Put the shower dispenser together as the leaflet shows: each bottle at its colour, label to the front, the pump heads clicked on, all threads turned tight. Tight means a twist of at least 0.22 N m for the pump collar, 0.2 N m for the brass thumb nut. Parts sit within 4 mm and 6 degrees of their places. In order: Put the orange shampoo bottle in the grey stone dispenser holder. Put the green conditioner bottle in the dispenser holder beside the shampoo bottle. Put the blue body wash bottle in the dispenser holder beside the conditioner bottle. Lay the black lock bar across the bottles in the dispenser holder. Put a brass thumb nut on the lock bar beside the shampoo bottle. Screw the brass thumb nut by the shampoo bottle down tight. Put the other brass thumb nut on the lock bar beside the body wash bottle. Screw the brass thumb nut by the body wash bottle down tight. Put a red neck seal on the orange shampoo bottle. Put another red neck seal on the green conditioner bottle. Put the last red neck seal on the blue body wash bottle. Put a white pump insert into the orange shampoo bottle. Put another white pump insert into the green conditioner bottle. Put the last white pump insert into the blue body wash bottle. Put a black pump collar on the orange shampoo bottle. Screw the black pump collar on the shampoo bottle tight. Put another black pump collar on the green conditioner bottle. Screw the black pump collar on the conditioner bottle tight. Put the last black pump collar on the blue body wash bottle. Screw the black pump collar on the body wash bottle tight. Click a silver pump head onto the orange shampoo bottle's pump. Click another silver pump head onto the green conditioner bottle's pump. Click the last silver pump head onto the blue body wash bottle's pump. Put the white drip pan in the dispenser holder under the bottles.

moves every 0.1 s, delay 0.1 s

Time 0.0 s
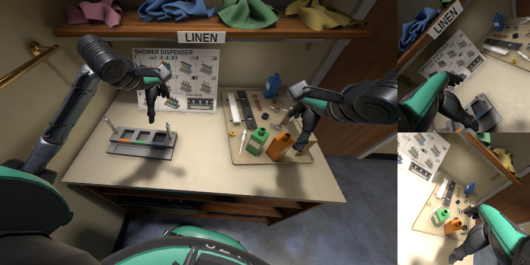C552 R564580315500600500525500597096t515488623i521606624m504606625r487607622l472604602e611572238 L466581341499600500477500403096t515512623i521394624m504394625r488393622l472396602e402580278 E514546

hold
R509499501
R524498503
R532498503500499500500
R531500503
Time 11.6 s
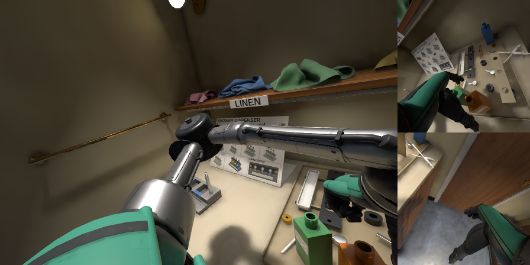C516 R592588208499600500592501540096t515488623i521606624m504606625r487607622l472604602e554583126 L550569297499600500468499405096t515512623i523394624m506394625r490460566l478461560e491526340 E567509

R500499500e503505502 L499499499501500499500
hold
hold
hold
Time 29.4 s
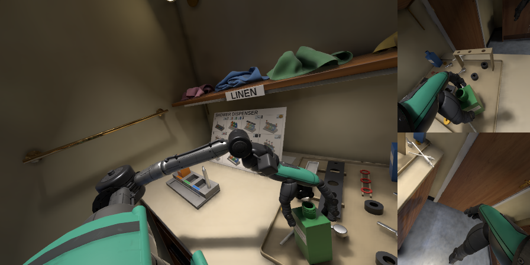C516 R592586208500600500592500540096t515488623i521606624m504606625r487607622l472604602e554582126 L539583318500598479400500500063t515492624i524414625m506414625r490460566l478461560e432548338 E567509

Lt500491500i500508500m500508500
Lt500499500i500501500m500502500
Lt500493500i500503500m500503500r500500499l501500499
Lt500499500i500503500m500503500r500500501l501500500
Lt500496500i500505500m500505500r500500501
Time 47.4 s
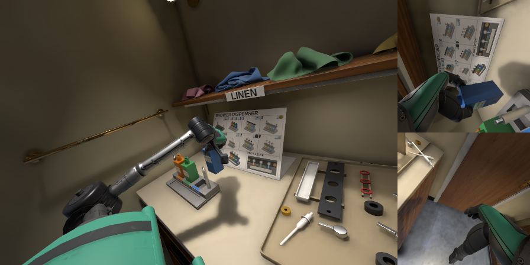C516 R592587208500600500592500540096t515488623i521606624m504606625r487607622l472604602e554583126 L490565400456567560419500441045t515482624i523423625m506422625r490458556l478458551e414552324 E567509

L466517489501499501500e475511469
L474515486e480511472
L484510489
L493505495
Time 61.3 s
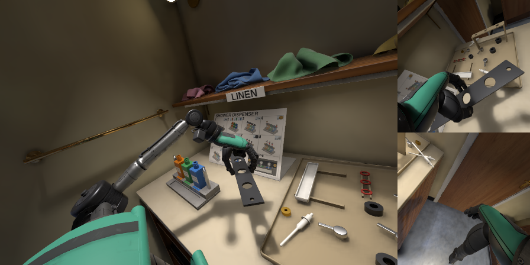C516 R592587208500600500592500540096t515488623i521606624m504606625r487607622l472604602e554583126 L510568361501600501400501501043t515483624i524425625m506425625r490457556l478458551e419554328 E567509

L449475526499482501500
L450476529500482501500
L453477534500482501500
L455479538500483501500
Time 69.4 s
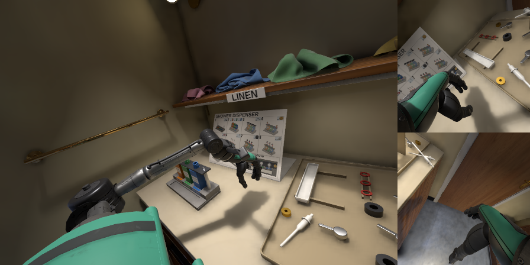C516 R592588208500600500592500540096t515488623i521606624m504606625r487607622l472604602e554583126 L526590361499600501415500447039t515480624i524426625m506426625r490460566l479461560e424549333 E567509

L535521465
L526515473
L516509483
L507503492500500499500
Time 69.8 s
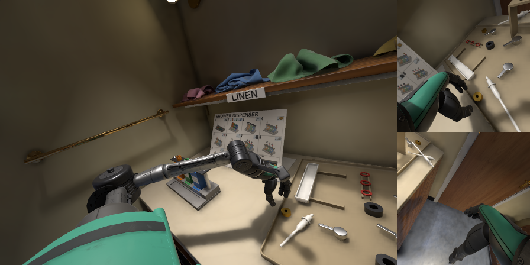C516 R592588208500600500592500540096t515488623i521606624m504606625r487607622l472604602e554583126 L538598348499600500415499448039t515480624i524426625m506426625r490460566l479461560e433547338 E567509

hold
hold
hold
L500508499
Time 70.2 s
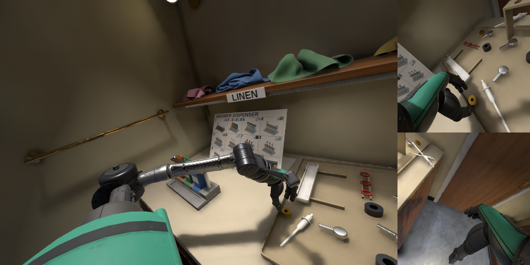C516 R593588208500600500592500540096t515488623i521606624m504606625r487607622l472604602e554583126 L540599347500600500415500448039t515480624i524426625m506426625r490460566l479461560e433547339 E567509

L500517498
L500521498
L500517499
L500510499
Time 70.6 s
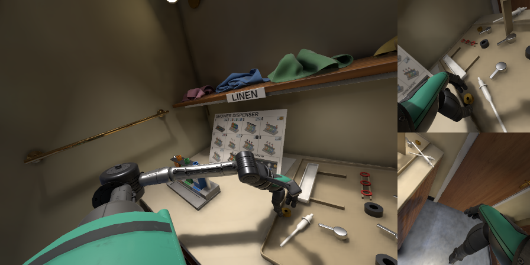C516 R592588208500600500592500540096t515488623i521606624m504606625r487607622l472604602e554583126 L540606347500600500415500448039t515480624i524426625m506426625r490460566l479461560e434547339 E567509

L499503500
hold
Lt500497500i500503500m500503500
L500500500t500492500i500509500m500508500
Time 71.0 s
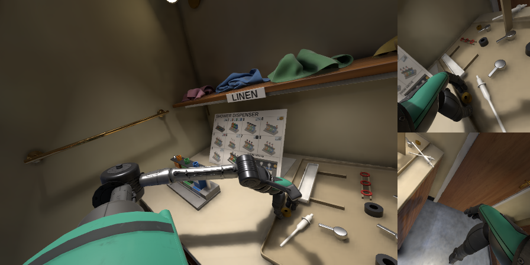C516 R593588208500600500592500540096t515488623i521606624m504606625r487607622l472604602e554583126 L539606347500600500415500448037t515479624i524427626m506427625r490460566l479461560e434547339 E567509

Lt500494500i500507500m500506500
Lt500495499i500503499m500502499r500500499l500500499
Lt500499500i500502500m500502500
Lt500497500i500505500m500505500
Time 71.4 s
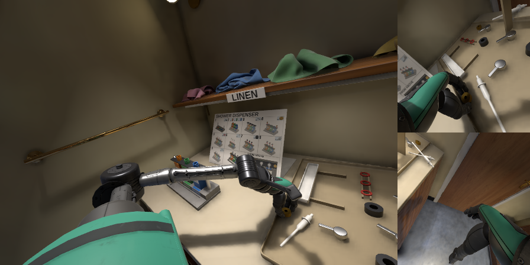C516 R592588208500600500592500540096t515488623i521606624m504606625r487607622l472604602e554583126 L539607347500600500415500448024t515473624i524434625m506433625r490460566l478461559e434547339 E567509

Li500504500m500504500l501500500
Lt500501500i500502500
Lt500495499i500502499
Lt501490498i499504499m500502499r500500497l500499498
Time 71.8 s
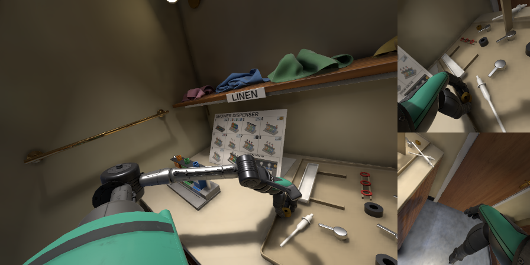C516 R592588208500600500592500540096t515488623i521606624m504606625r487607622l472604602e554583126 L539607347500600500415500448022t515473624i524436626m506436625r490460566l479461559e434547339 E567509

Lt501487496i499505498m500504498
Lt501488497i499506498m500505498r500500497l501500497
Lt501488497i499508498m500506498r500500497l501499498
Lt501492499i499507499m500505499l501500498
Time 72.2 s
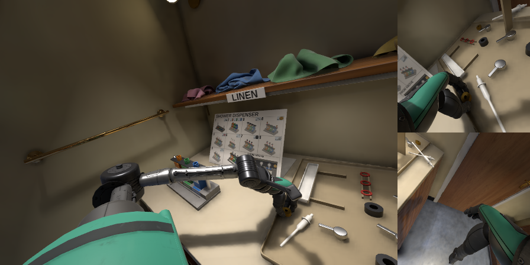C516 R592588208500600500592500540096t515488623i521606624m504606625r487607622l472604602e554583126 L539607347500600500415500448019t515470624i524436625m506437625r490460562l479460556e434547339 E567509

Lt501492498r500500497l500500498
Lt501491498m500504499l500500498
L499493501500499500500i499505498r500499497l500500498e498503498
L497480503500497500500e496503497
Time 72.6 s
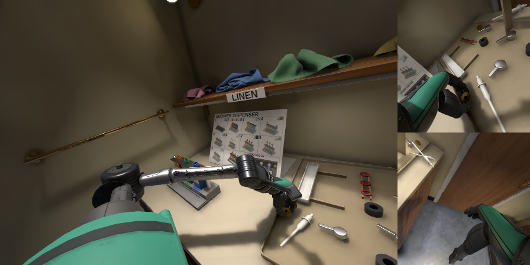C516 R592587208500600500592500540096t515488623i521606624m504606625r487607622l472604602e554583126 L539606347500600500415500448019t515471624i524436626m506437625r490460559l479460554e434547339 E567509

L491466511500493500500r500499498l500499498e492503495
L482457523500487500500e487502493
L473456534500480500500t502490497r499499499
L468458541500475500500t502488497i499507499m500505498r499499499l500499499
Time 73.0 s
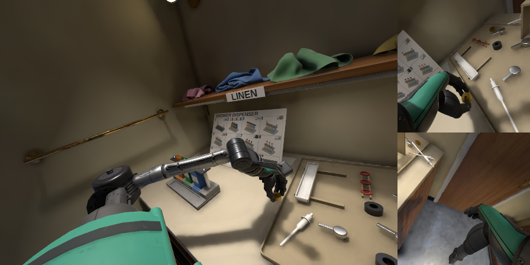C516 R592587208500600500592500540096t515488623i521606624m504606625r487607622l472604602e554583127 L533590355500600500425500434019t515471624i524436625m506437625r490459557l479459552e429548336 E567509

L465462545500472501500t502487496i499507498
L461466547500470501500t501486496i499508498m499506497r500499499
L458471546500467500500e495503497
L454476546500465500500e497503498
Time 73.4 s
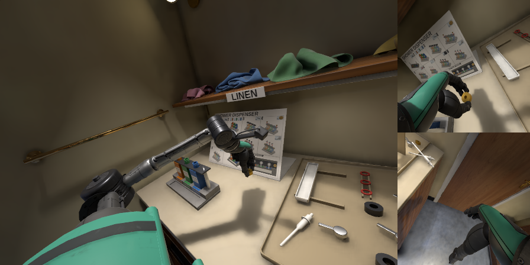C516 R592587208500600500592500540096t515488623i521606624m504606625r487607622l472604602e554583127 L517576373501600500458500409018t515470624i524436626m506438625r490458556l478458551e425548334 E567509

L452480545500464501500e499501499
L449483545500463501500e500498500
L448487544500463501500e502498501
L447489543500463501500e502498502
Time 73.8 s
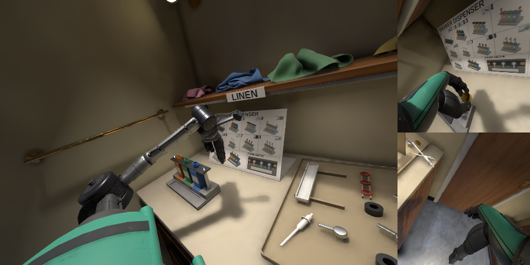C516 R592587208500600500592500540096t515488623i521606624m504606625r487607622l472604602e554583127 L497569391501600499507499400018t515470624i524436626m505438624r490458556l478458551e425548333 E567509

L446492543500463501500e506496504
L446492543500464501500e507496505
L446494543500465501500
L447494544501467501500
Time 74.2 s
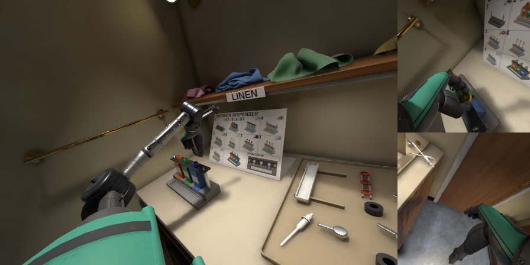C516 R592587208500600500592500540096t515488623i521606624m504606625r487607622l472604602e554583126 L476566408501600499554498416018t515470624i524436626m505438624r490458556l478458551e428547335 E567509

L447496545501470501500t502487496i498508497m501504498r500499500
L448497546501473501500
L451500546501477501500
L457504544501482501500
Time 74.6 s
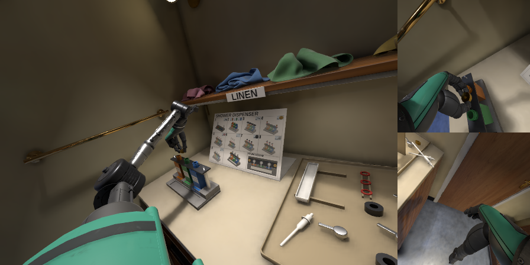C516 R592587208500600500592500540096t515488623i521606624m504606625r487607622l472604602e554583126 L452565428501600498583498444018t515470624i524436625m506437624r490457556l478458551e437543340 E567509

L464508538501487501500
L475513527
L486514515
L494509507
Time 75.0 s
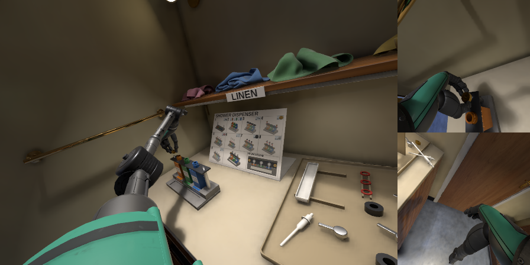C516 R592587208500600500592500540096t515488623i521606624m504606625r487607622l472604602e554583126 L443570437501600499588499452018t515470624i524436625m506437624r490457556l478458551e447541344 E567509

L498502503
Lt501489497i498508498m500504499
L500499500t501491498i498507499m500503500
hold
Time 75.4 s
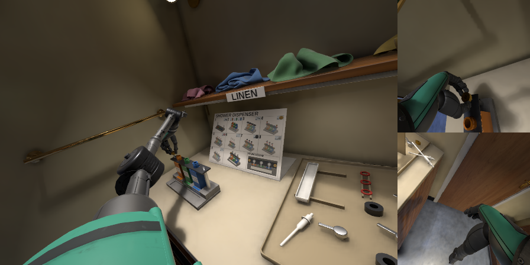C516 R592587208500600500592500540096t515488623i521606624m504606625r487607622l472604602e554583126 L443570438500600500587500451019t515470624i524436626m507437625r490457556l478458551e447541344 E567509

Li499507498
L500501499
L499502499
L499504499
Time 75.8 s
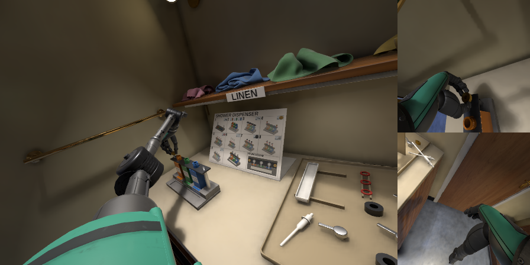C516 R592587208500600500592500540096t515488623i521606624m504606625r487607622l472604602e554583126 L443571437500600500587500452019t515471624i524436625m506437625r490457556l478458551e446541344 E567509

L499505499
L500506499
L500499500t502489497
Lt502488497i498507498m500503499
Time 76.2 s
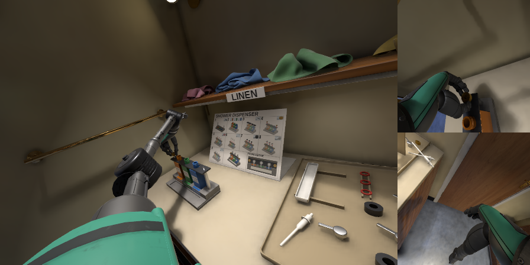C516 R592587208500600500592500540096t515488623i521606624m504606625r487607622l472604602e554583127 L443571437500600500587500452019t515471624i524436625m506437625r490457556l478458551e446541344 E567509

Lm500504498
hold
hold
hold
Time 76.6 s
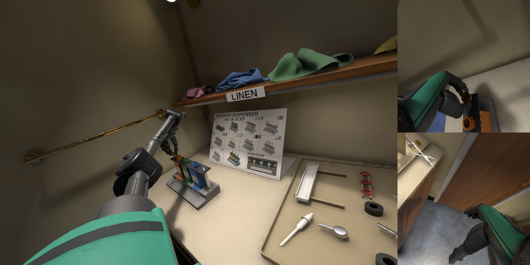C516 R592587208500600500592500540096t515488623i521606624m504606625r487607622l472604602e554583127 L443571437500600500587500452019t516471624i523436625m506438625r490457556l478458551e446541344 E567509

Lt501491497i499507498m500502499
L501500500
L501500501
Lt501491498
L499501501
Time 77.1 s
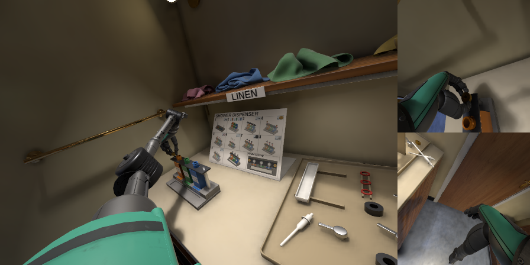C516 R592587208500600500592500540096t515488623i521606624m504606625r487607622l472604602e554583127 L443572438500600500587500452019t515471624i524436625m506437625r490457556l478458551e447541344 E567509

L498500500
L497500499
L498500498t501489497m500503499
L499500498t501490498
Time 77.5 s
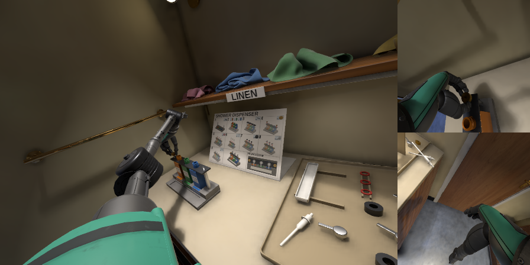C516 R592587208500600500592500540096t515488623i521606624m504606625r487607622l472604602e554583126 L442572437500600500587500452019t515471624i524436625m506437625r490457556l478458551e446541343 E567509

L501500498
L502500498m500502499
L503501499
L503501500
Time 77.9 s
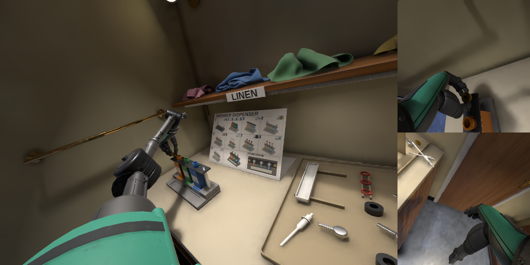C516 R592587208500600500592500540096t515488623i521606624m504606625r487607622l472604602e554583126 L443572437500600500587500452019t516470624i524435625m506437625r490457556l478458551e445542343 E567509

L502500501t500490497i499509497m500505498
L501500502t501489496i499510497m500506498
L500500501t501488496
hold
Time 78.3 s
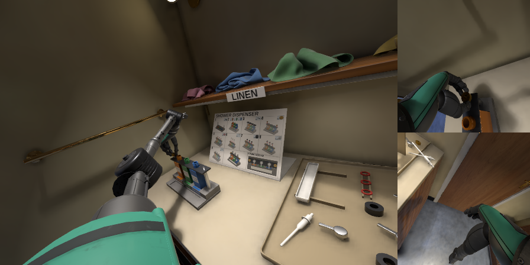C516 R592587208500600500592500540096t515488623i521606624m504606625r487607622l472604602e554583126 L443572437500600500588500452018t515470624i524436625m506437625r490457556l478458551e446541344 E567509

L500499499
Lt502492498i498507498m500503499
hold
hold
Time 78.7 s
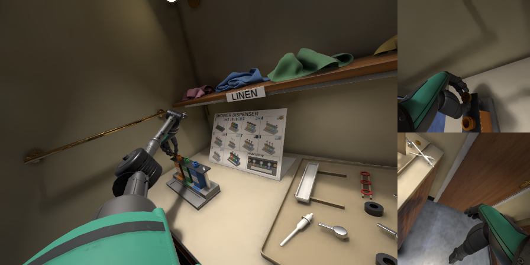C516 R592587208500600500592500540096t515488623i521606624m504606625r487607622l472604602e554583126 L443572437500600500587500452019t515470624i524436625m506437625r490457556l478458551e446542343 E567509

L500500500t501490498m500504499
L500502500t501492498
L500504499m500503499
L500505499
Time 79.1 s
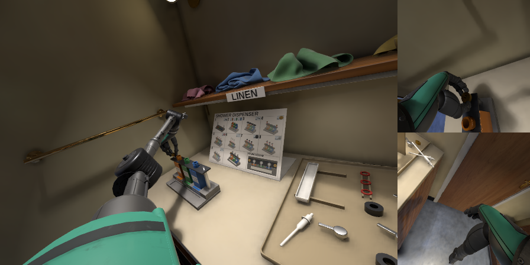C516 R592587208500600500592500540096t515488623i521606624m504606625r487607622l472604602e554583127 L443573437500600500587500451019t515470624i524436625m506437625r490457556l478458551e445542343 E567509

L501503500t502491498m500504499
L500499500t502489497i498508498m500505498
Li498509498
hold
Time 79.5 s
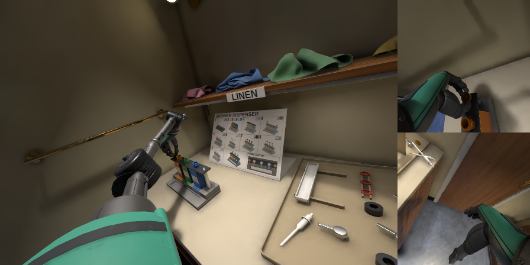C516 R592587208500600500592500540096t515488623i521606624m504606625r487607622l472604602e554583127 L443573437500600500587500451019t515470624i524436625m506437625r490457556l478458551e445542343 E567509

hold
hold
hold
L501499500500522500500t502491498i499508498m500504499
L501499500500544500500t502490498
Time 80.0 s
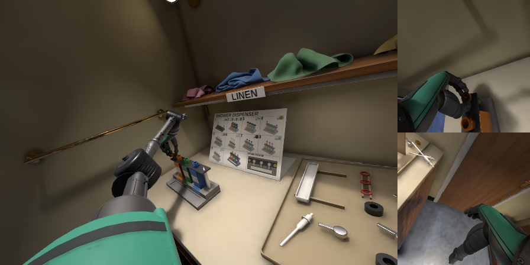C516 R592587208500600500592500540096t515488623i521606624m504606625r487607622l472604602e554583126 L443573437500600499583500444019t515470624i524436626m506437625r490457556l478458551e442542342 E567509

L500499499501557499500t502489497m500505498
L500499499501557499500t501488496i499509497m500505498
L501499499501557499500t501487496e476510486
L501498499501557499500t501488497
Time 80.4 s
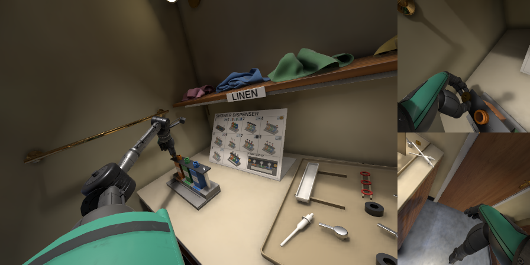C516 R592587208500600500592500540096t515488623i521606624m504606625r487607622l472604602e554583126 L443574437499600499508499400018t515469624i524436625m506437625r490457556l478458551e426545334 E567509

L501498500501555499500i498510497m500506498
L501497500502552499500t502489497i498509497
L502498500502539499500t501495499i499504499m500503499
L502499499501522499500t500499500i500499500m500499500
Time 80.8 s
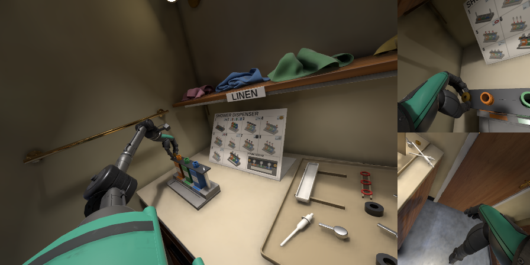C516 R592587208500600500592500540096t515488623i521606624m504606625r487607622l472604602e554583126 L443574437500600500452500413019t515471624i524436625m506437625r490457556l478458551e430545337 E567509

L501499499500495500500t500500499i500498500m500498500
L501499499499470500500t500501499i500498500m500497500
L501500498499454500500t501501499i500497500m500497500
L501501499499449500500t501503500i500496500m500496500e489502493
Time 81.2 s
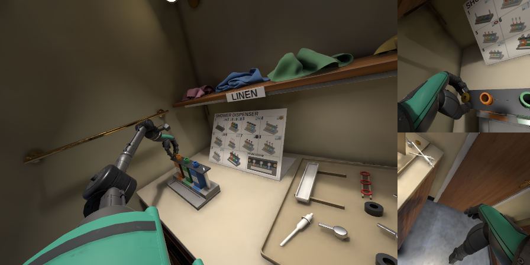C516 R592587208500600500592500540096t515488623i521606624m504606625r487607622l472604602e554583127 L443574437500600499487499401025t515473623i524433625m506433626r490457556l478458551e425546334 E567509

L500501500499448500500t501505501i500495500m500495500r500502503l500502504
L500500501499448500500r500501503l500501503
L500501501499449500500r500502506l501502506
L500501500499449500500t500498500i500501500m500501500r500502508l501501506
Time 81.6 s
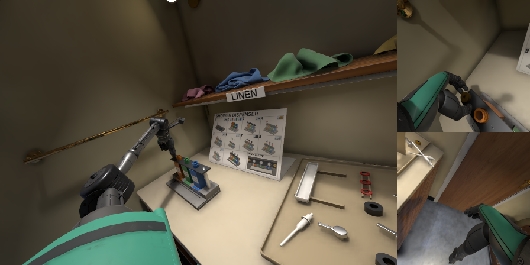C516 R592587208500600500592500540096t515488623i521606624m504606625r487607622l472604602e554583127 L443574437501600499548499412033t515477624i524429625m506429625r490458560l478460555e429544336 E567509

L499501500499451501500t500494500i500505500m500505500
L500500500499454501500
L501501500499463501500t500495500i500505500m500505500
L501502499t499500500i499501500m500501500
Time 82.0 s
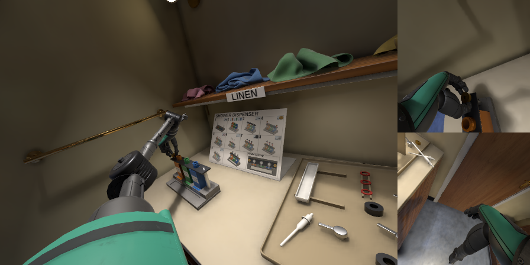C516 R592587208500600500592500540096t515488623i521606624m504606625r487607622l472604602e554583126 L443574438501600501590500456023t515471624i524434625m506433626r490460566l479461560e447542344 E567509

L500503498499495501500t500495499i499503500m500503499r500499499l500500499
L499502498499501500500t501489496i499506498m500506497r500500497l500500497
Lt501488497
Li499507498m500505498r500500497l501499497
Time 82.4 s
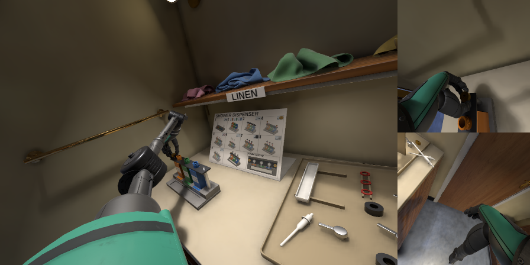C516 R592587208500600500592500540096t515488623i521606624m504606625r487607622l472604602e554583126 L443574437500600500592500460019t515469624i524434625m506435624r490460563l479461557e449542344 E567509

Lr500500497l501499498
L500500500500501500500r500500497l501499498
L499499501500516500500r500500497l500500498
L499499500500536500500
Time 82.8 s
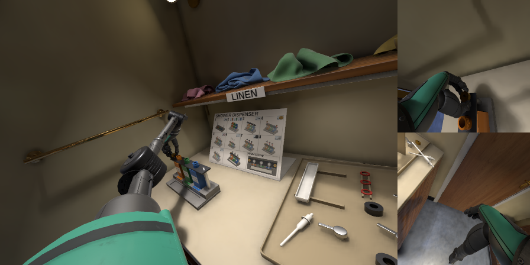C516 R592587208500600500592500540096t515488623i521606624m504606625r487607622l472604602e554583126 L443574437500600500588500453019t515469624i524435625m506435624r490460560l479460554e446542344 E567509

L499499499501550500500t501489497i499507498m500505499r500499497l500500498e443507478
L500499499501556499500t501487496i499508498m500505499l500499498
L500499499501558499500t501485495m500506498
L501498500501558499500t501485495i499509498r499499498l500499498
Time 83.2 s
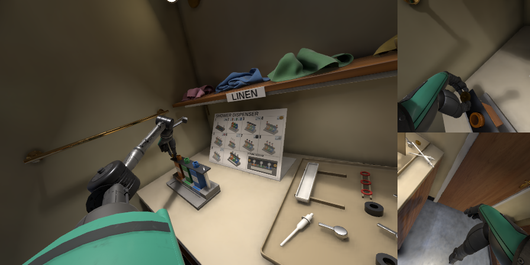C516 R592587208500600500592500540096t515488623i521606624m504606625r487607622l472604602e554583127 L443575437500600499534499406018t516469624i524435625m506436625r490459558l479459552e427544335 E567509

L501498500501557499500
L501497500502555499500i498510497r500499499
L501497501502545498500t500492498i499505499m500504499
L501496501502528499500t500499500i500501500m500501500r500500501l500500501
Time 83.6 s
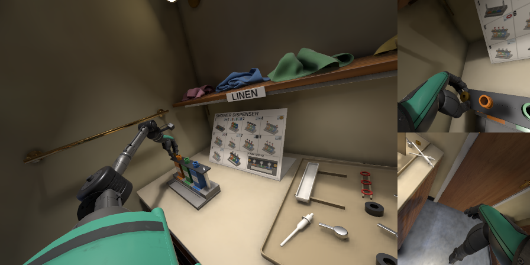C516 R592587208500600500592500540096t515488623i521606624m504606625r487607622l472604602e554583126 L443575437500600499458499409019t515470624i524435626m506436625r490458556l478458551e427545335 E567509

L501496500501504500500t501500500i500499500m500499500
L500497499500477500500t500500499i500497500m500497500e488506493
L500499499499458500500t500500499i500496500m500497500
L500500500499450500500t500501500i500496500m500497500
